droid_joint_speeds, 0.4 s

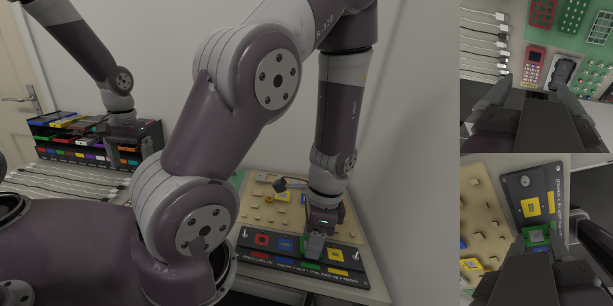R joints 45 31 5 133 1 11 45, 266 -393 36, 0 1 -100, -100 3 0, 51. L joints -20 8 11 127 0 34 19, 332 92 144, 0 0 -100, 0 -100 0, 94. Torso joints 655. Base. Camera -127 -286 438, 88 19 -44, 22 -98 1

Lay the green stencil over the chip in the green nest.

[0.00, 0.03, 0.02, 0.00, -0.05, -0.06, 0.06, 0.50, 0.00, 0.00, 0.00, 0.00, 0.00, 0.00, 0.00, 0.00, 0.000, 0.000, 0.000, 0.000]
